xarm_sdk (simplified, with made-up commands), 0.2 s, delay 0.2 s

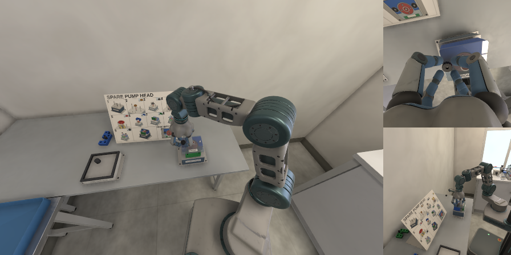R 380 298 1001, 1 0 -100, -60 -80 0, 32, tips 0 -26 157, 25 0 157, 0 25 157, -25 0 157. Base. Head 12 49. Camera 17 179 1540, 65 13 -75, 20 -98 0
arm.set_servo_cartesian([379.6, 297.6, 1001.1, -179.9, -0.5, -37.1])
arm.set_gripper_position(169)
arm.move_thumb(0.0, -25.6, 157.2)
arm.move_index(25.1, 0.0, 157.4)
arm.move_middle(0.0, 25.3, 157.0)
arm.move_ring(-24.8, 0.0, 157.2)
base.move(0.0, 0.0, 0.0)
head.move(11.6, 48.7)

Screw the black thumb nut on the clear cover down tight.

arm.set_servo_cartesian([379.4, 297.6, 1001.3, -179.8, -0.5, -37.3])
arm.set_gripper_position(126)
arm.move_thumb(0.0, -21.6, 157.2)
arm.move_index(20.1, 0.0, 157.4)
arm.move_middle(0.0, 21.3, 157.0)
arm.move_ring(-20.9, 0.0, 157.2)
